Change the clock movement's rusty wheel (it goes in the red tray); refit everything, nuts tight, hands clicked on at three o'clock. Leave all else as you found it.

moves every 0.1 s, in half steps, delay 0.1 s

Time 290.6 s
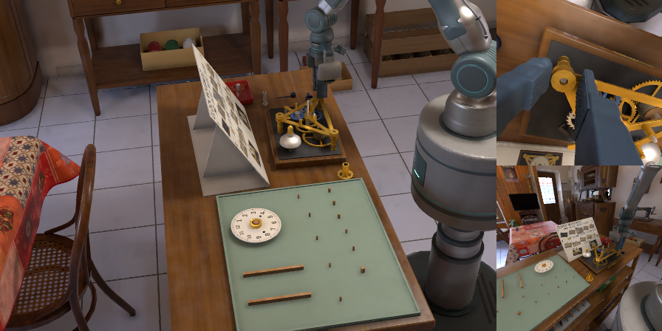C538 R554786708504599490536490407030e603649680

R516496508500386500500
R514498511500386500500
R510498513500388500500
R507498515500388500500
R503498514502388499500
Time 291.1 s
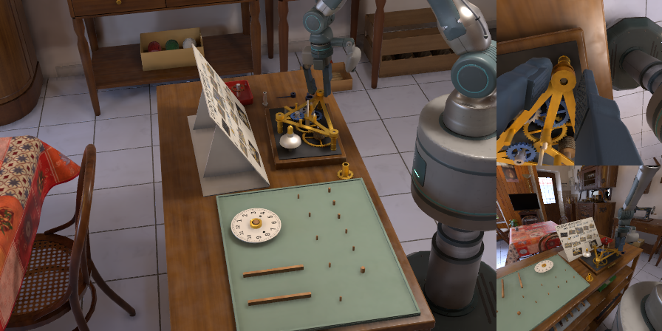C538 R557786711510599498598490484030e602649680

R500498512502392500500
R496502508500406500500
R494504507500428500469
R497502503502462501500
hold
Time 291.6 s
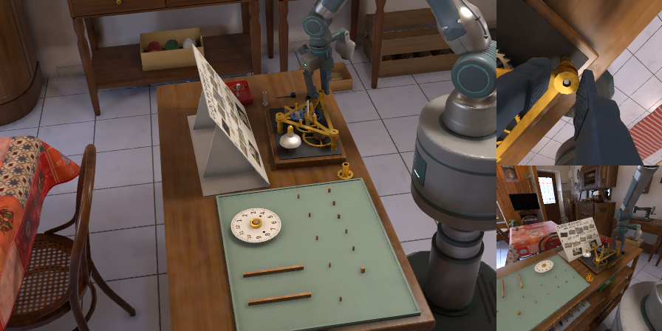C538 R555787714509599505584489553030e601649679

hold
hold
hold
R504496498500510500500
R504496493500538500500
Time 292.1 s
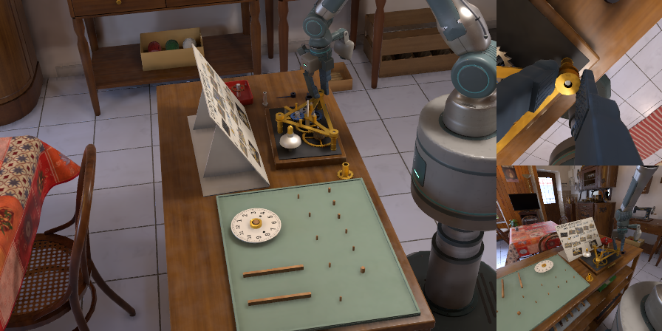C538 R555787713509599506584489553023e601649679

R504496490500570500500
R502496487500596500500
R501496485500610500500
R498496486500616500500
R497496486500616500500
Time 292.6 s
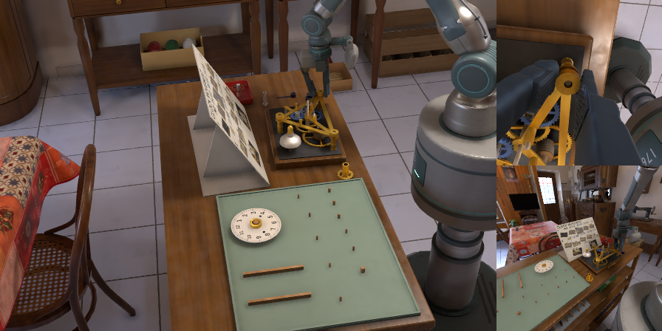C538 R556787711510599498598490481023e601650680

R494496489500616500500
R492496491500618500500
R490496492500618500500
R491496496500616500500
R490496498500616500500
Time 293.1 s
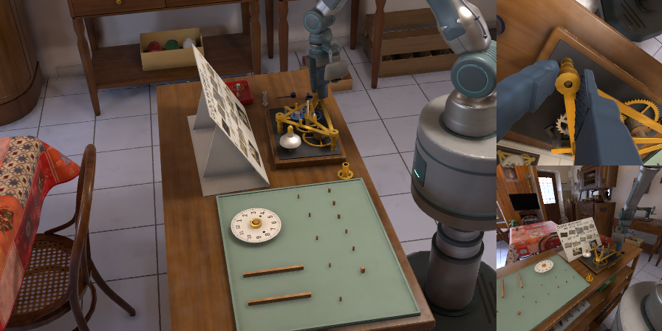C538 R553787709503599490519489402023e602650682

R490496500502618500500
R492496502502618500500
R493496504500618502500
R496496506501616502500
R498496507500616500500
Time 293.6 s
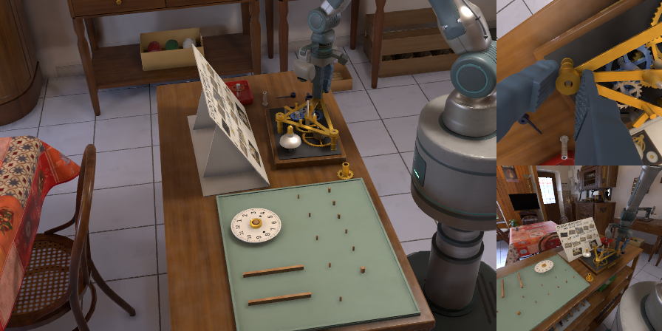C538 R550787710493600493429490430023e604649681

R501496508500618500500
R503496508500618500500
R504496507502614500500
R508496508502612500500
R509496506500614500500
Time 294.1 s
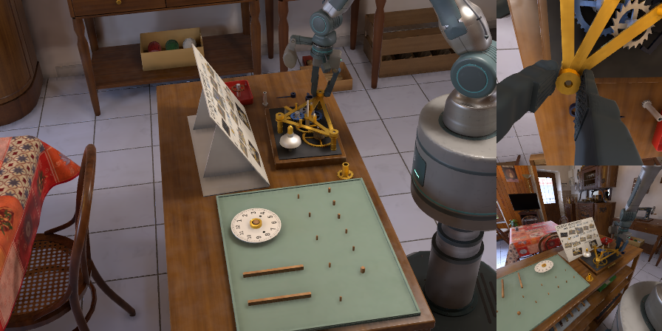C538 R549787713491600504407490536023e604647679

R510496505501612502500
R512498504501602502500
R513498502500582500500
R511498498501548498500
R506498497501518498500
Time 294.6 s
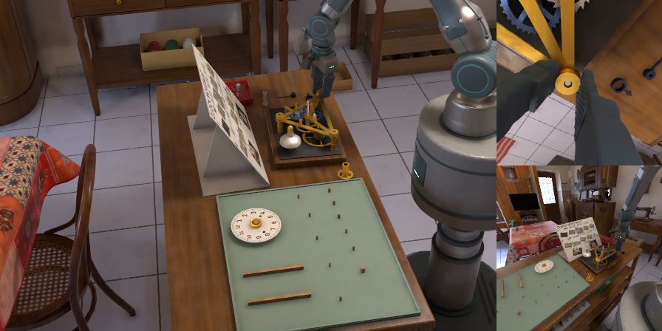C538 R551787715495600509458490590023e604647678

hold
R503498497500502500500
hold
hold
R505498498500514500500
R505498498500528500500
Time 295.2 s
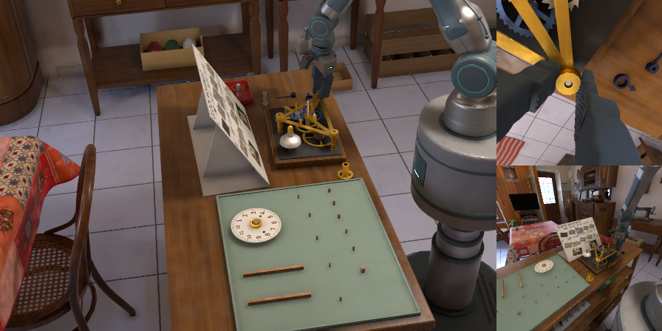C538 R551787715496599509462490592023e604648678

R508498497500534500500
R508498496500534500500
R505500495502524501500
R505500495
R505500495500506500500
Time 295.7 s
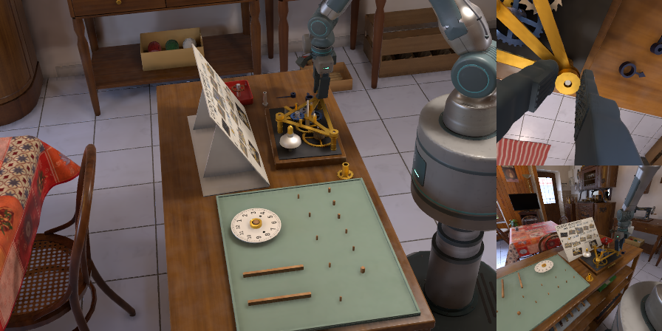C538 R552787715498599510482489598024e603648678

hold
hold
R503498496
R502498498500502500510
R502498498500502500507
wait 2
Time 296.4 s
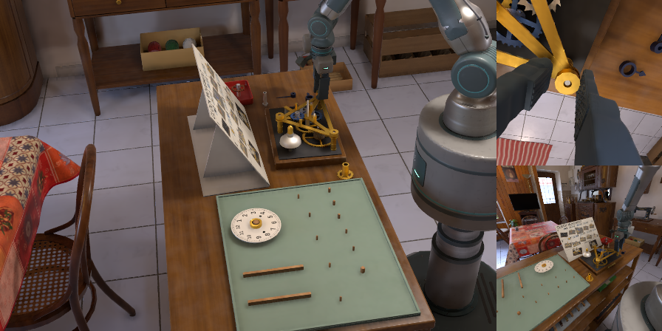C538 R552787715498599510484490598034e603648678

R502494498
R502480500
R497464504500498500500
R476462512498484500500
R450470522496468499500
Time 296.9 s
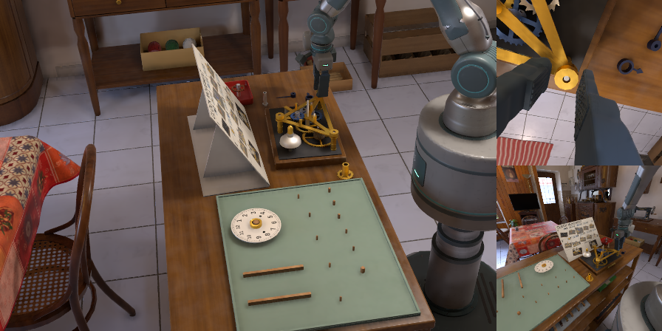C538 R551784716498599510484490598031e605646677

R424486531496454497500
R411494537494444498493
R404500538494440498500
R404498538495440497500
R405498538497438498500
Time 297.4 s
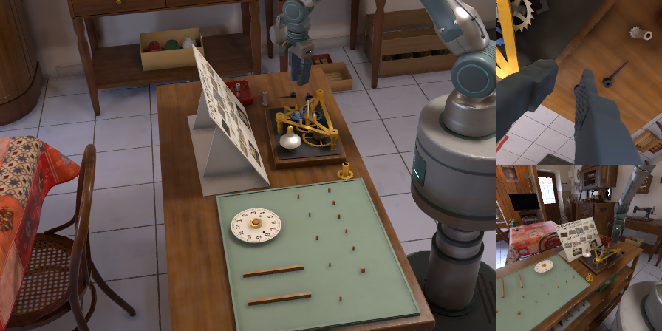C538 R529780725498600504440496580024e593658685

R408500538497440497500
R418506533497448497500
R433514528499458498500
R463522516498474501500
R488528504
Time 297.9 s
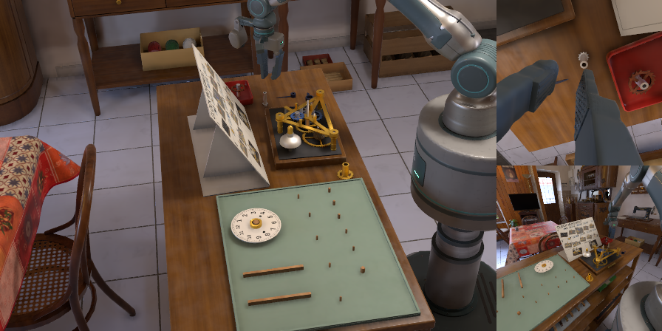C538 R508782734501600500411501546024e581673690

R501518497
hold
hold
R502498499
hold
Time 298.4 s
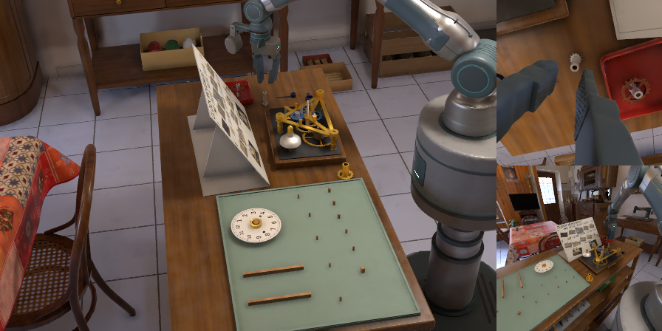C538 R507786734500600499409500542024e579677692

hold
R500518500
R500540500
R500554500
R502552499
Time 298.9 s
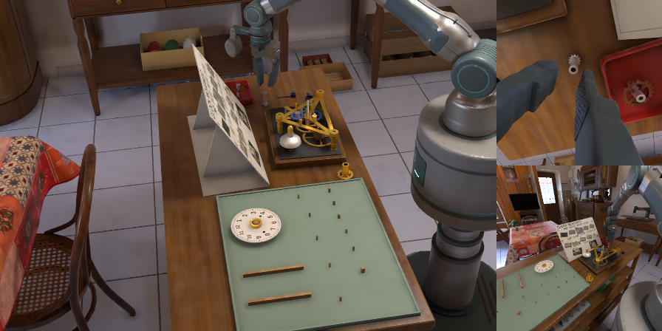C538 R506793735500600499409501543024e577681693

R504548498
R504538498
R505522496
R505506496
R505496496
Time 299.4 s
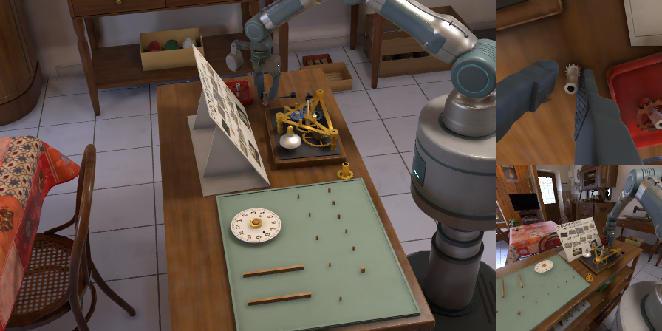C538 R507803735500600499410501543024e575685694

hold
hold
R502498499502500499476
hold
hold
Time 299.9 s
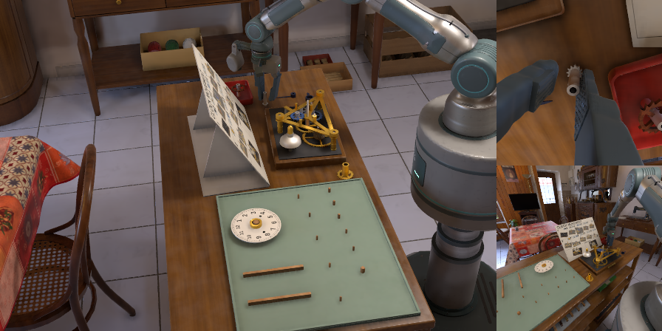C538 R507803734500600500410500543018e575685694

hold
hold
hold
R503476496
R506456490500498500500
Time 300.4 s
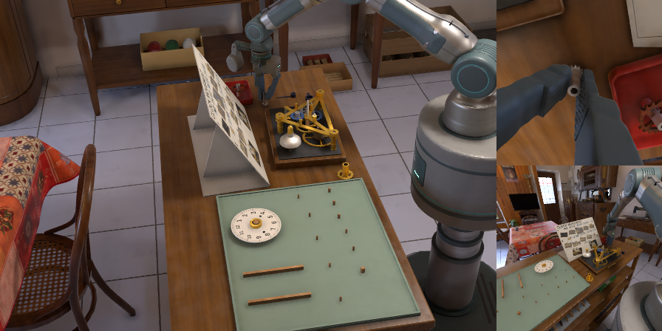C538 R507803734501600500410501543010e576684694

R519442469500492500500
R535442446500486500500
R542438431500480500500
R546436427498478501500
R548434425497478499500
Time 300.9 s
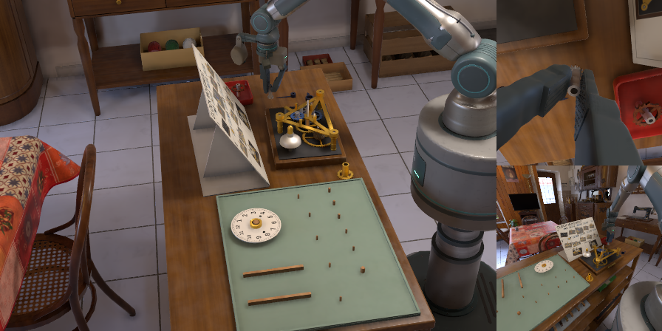C538 R513790725500600501406500534010e582670687

R548434424499480498500
R548434425499480498500
R548434423500478498500
R547434426498478498500
R547434424498478498500
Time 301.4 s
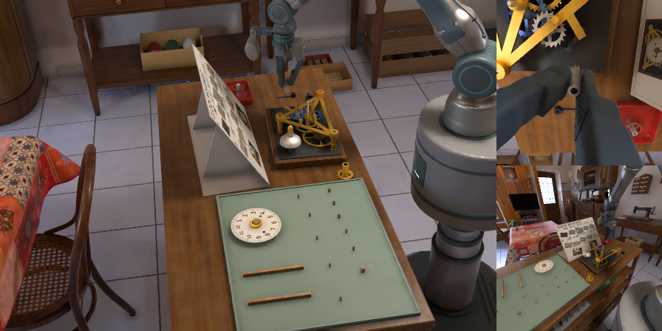C538 R526771703500600501401499512010e598648671

R548434424498480498500
R545436425500480498500
R542448433500480498500
R534466444498484498500
R519498467498492500500
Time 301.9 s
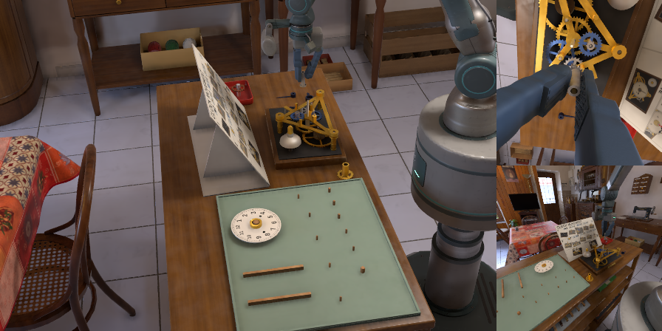C538 R538756685500600501400500494010e614638660

R507522488
R502522500
R502506500
hold
hold
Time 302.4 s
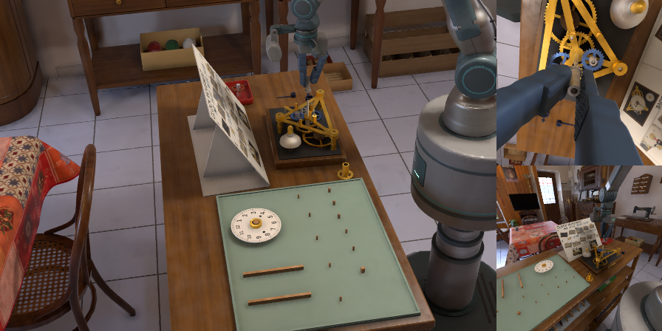C538 R539760682500600500400500492010e612638660

R500516500
R500534502500498502500
R502536500
R502524500500500502500
R502518498
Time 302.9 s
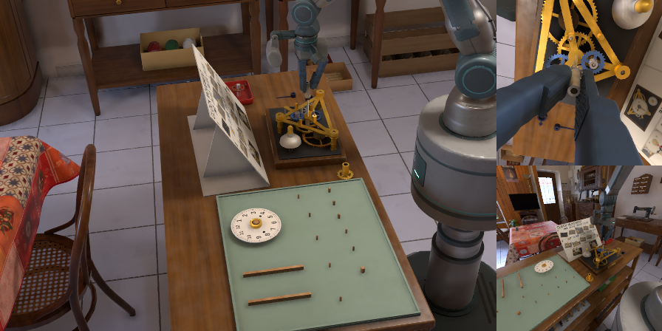C538 R539766683499600500400499491010e609640661

R502516498
R502510498
hold
hold
hold
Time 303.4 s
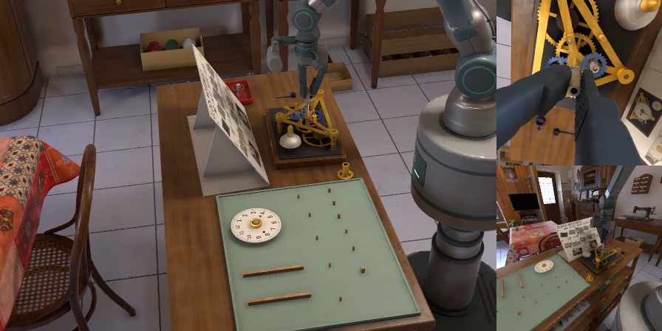C538 R539769683499600500400499491010e608641662

R502516498
R502536498
R502548498
R502546500
R502536500
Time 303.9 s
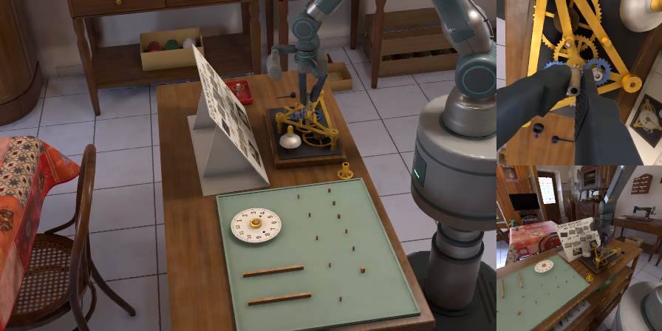C538 R539777683499600500400499491010e604643663

R502524498
R502512498
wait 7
R502500500500500500514
hold
hold
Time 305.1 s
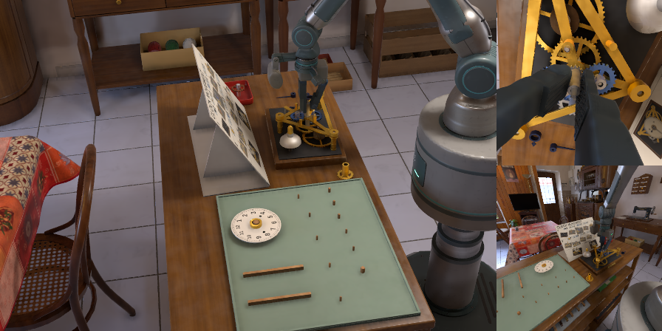C538 R539782683499600500400499491010e600646664

hold
hold
hold
R500486498
R498468498
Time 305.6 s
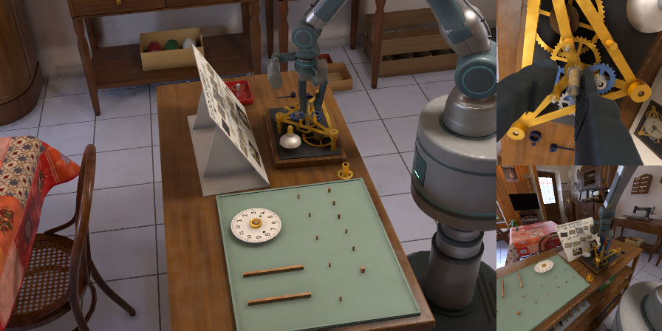C538 R539782683499600500400499491024e600646664

R498448496
R503434492500498500500
R515448469500490500500
R534480433500480500500
R547506405500472500505
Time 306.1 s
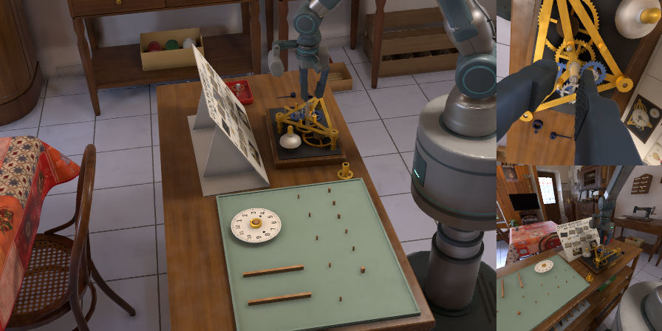C538 R541770678499600500401499487024e607641661

R551514397500470498500
R551514396500468498500
R552514396500468500500
R553514395498468499500
R553514396498470499500
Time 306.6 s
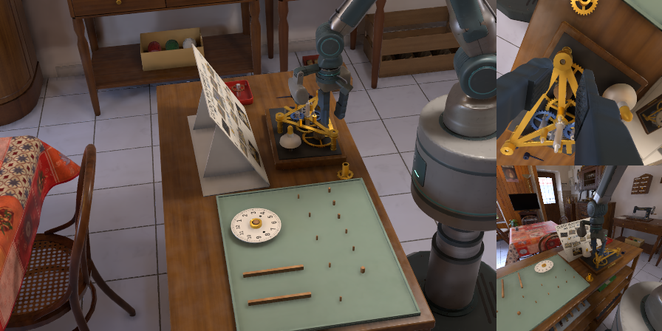C538 R555775649499600501410500456029e615636648

R546526409498474499500
R535546432498480499500
R521556461498488499500
R508552484498494499500
R505534496
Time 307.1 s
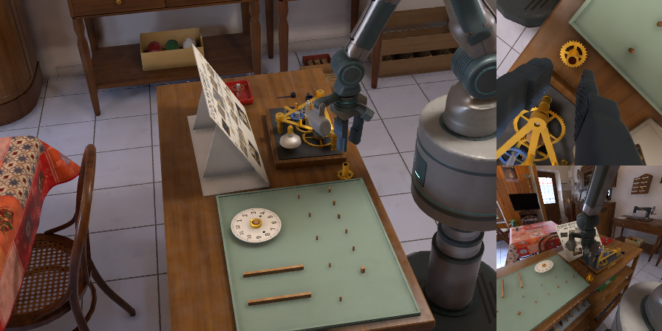C538 R562785634500600501418500443029e612638641

R503514499
hold
hold
hold
hold
R500498503
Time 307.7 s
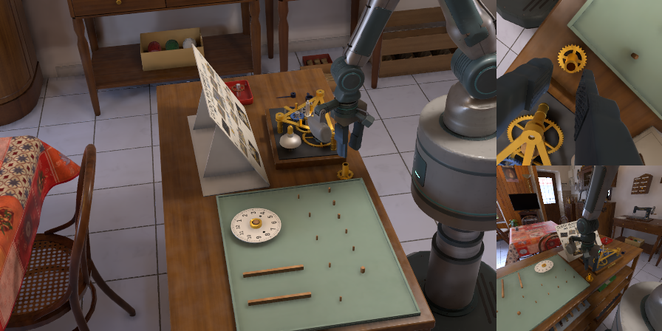C538 R563788633500600500418500443029e608640640

hold
hold
hold
R500518500
R500540500
R500554500
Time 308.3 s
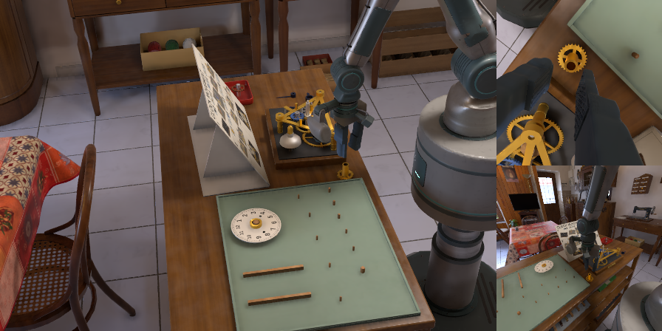C538 R562791633500600500418500443029e603642640

R502554501
R503548502
R503540502
R503522502
R505506503
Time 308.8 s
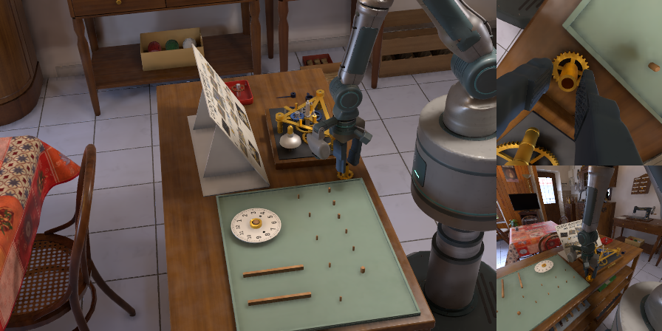C538 R562803634500600500418501443029e593649638

hold
hold
hold
R503498500500500500470
hold
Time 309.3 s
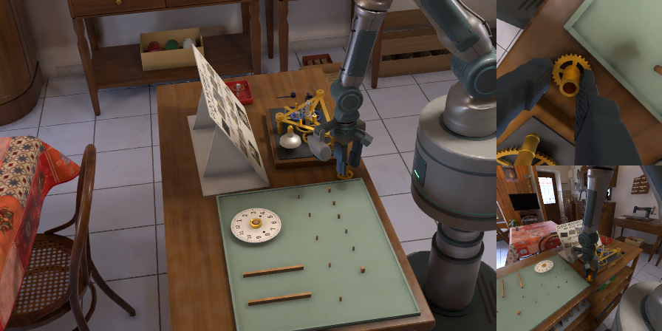C538 R563804634500600500418500443029e593649638

R502498501
hold
hold
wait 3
R502478501
R502454501
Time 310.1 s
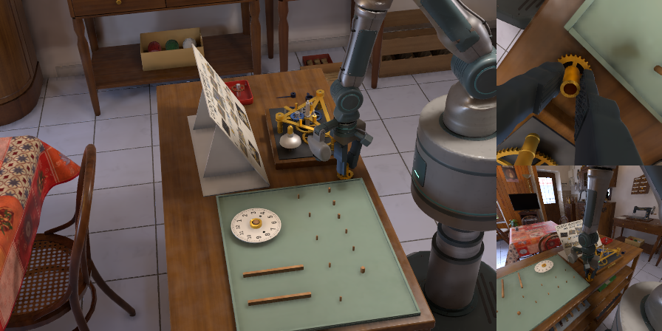C538 R563804634500600500418500443018e594649639

R503426500
R502410501
R495400514500504500500
R486400531498510499500
R473414554498518499500
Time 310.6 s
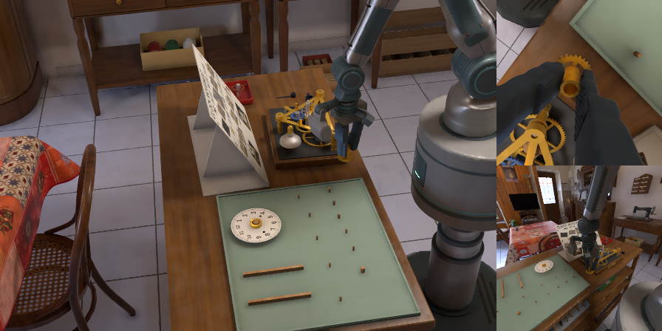C538 R562783636500600500417500444018e615637643

R465432573501522498500
R459446585503526499500
R456454590502528501500
R456456592502528501500
R456456592502528501500
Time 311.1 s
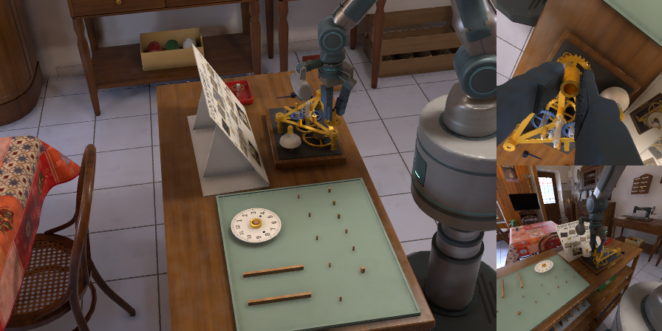C538 R552767656500600499407500464018e619635651

R455456592502528501500
R454460591502528501500
R459468583502526500500
R467480569502522500500
R482506540502512500500
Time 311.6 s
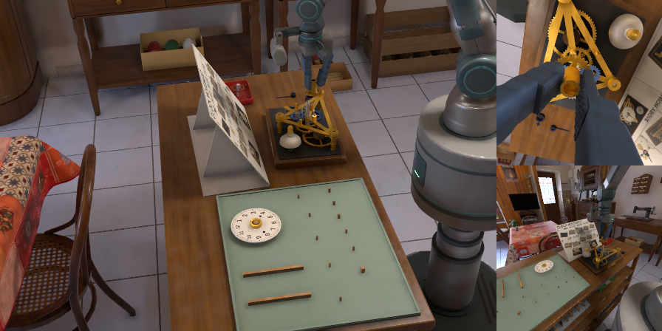C538 R540757679500600499401500488018e614638659

R495526512
R502522498
hold
hold
hold
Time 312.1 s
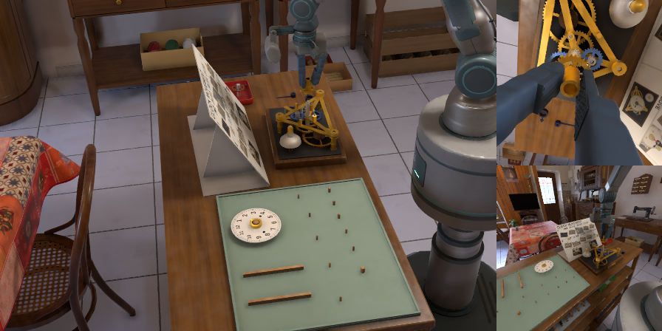C538 R538760683500600500400500491018e611639660

hold
hold
R502498496
hold
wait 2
R502506500500500504500
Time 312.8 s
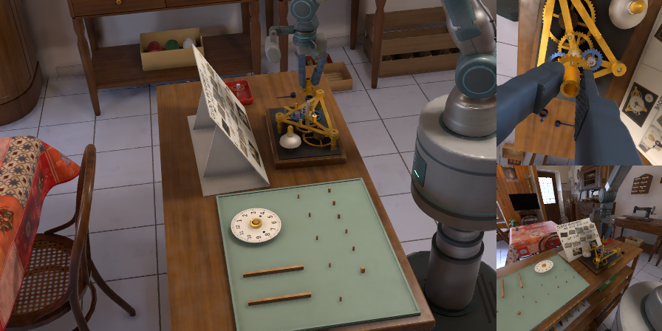C538 R538760682500600500400500491018e611639660

R504518500499500508500
R506528499499500512500
R506530499499500514500
R504524498499500514500
R504518500499500510500
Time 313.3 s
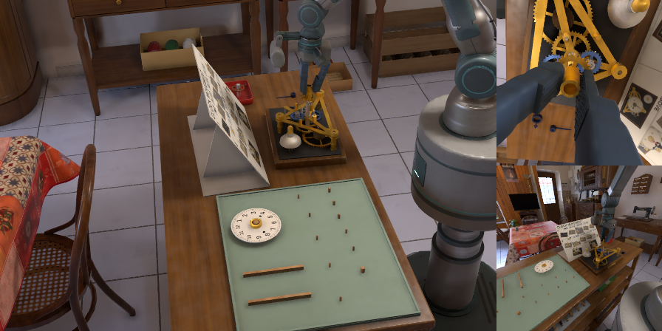C538 R539767682491600499401491491018e612639661

R504514500499500506500
R504512498500500504500
R502510498500500504500
R502506498
R500502498
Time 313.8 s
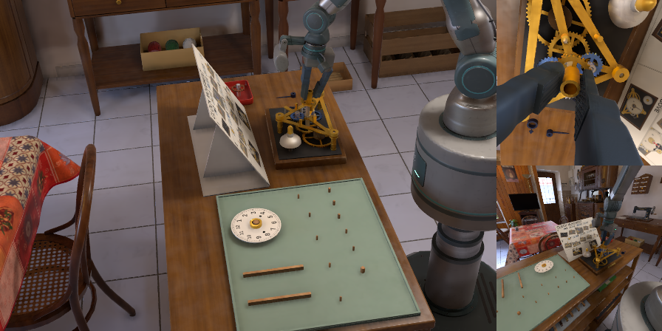C538 R539771683486599498401486491018e611639662

R496500498
R494500497
R494500497
R496498500500500498500
R496498500500500498500
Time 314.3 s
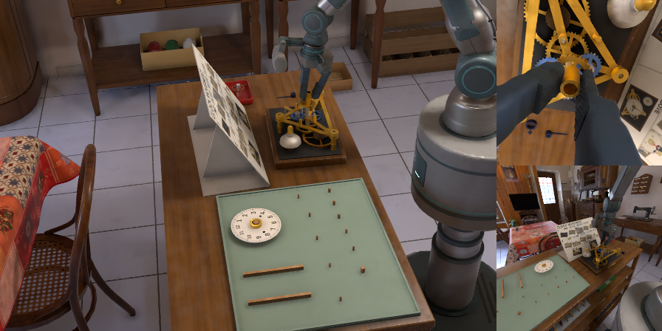C538 R538772682488599498401487491018e610640662

R498500498501500494500
R498502498501500490500
R500504498501500488500
R502504498501500490500
R502500498501500494500
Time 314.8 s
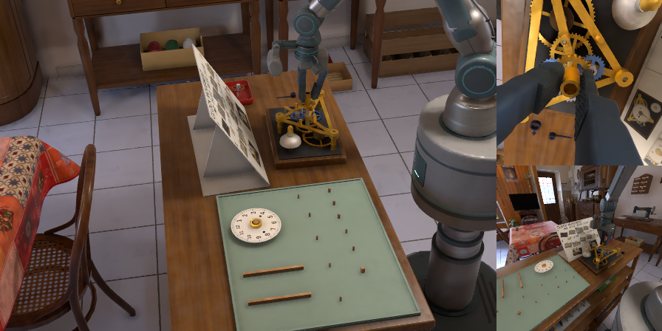C538 R538773682497600499400497491018e606642662

hold
hold
hold
hold
R504510500
R504524500
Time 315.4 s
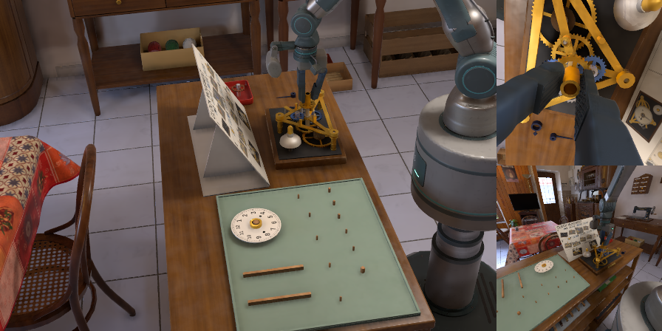C538 R538773682498600499400498491018e605642662

R502532498
R500530498
R502526498
R502518500
hold
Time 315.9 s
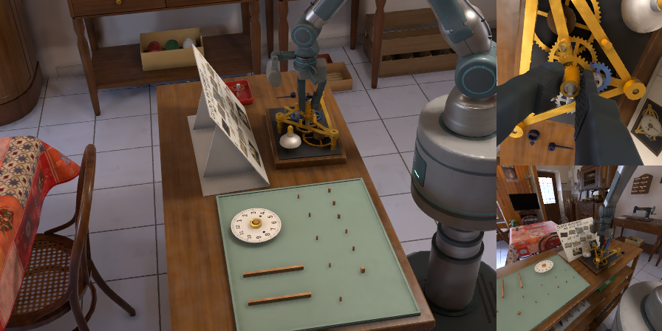C538 R538781682498600499400498491018e600645664

hold
R502498498
hold
R502498498500500500512
hold
hold
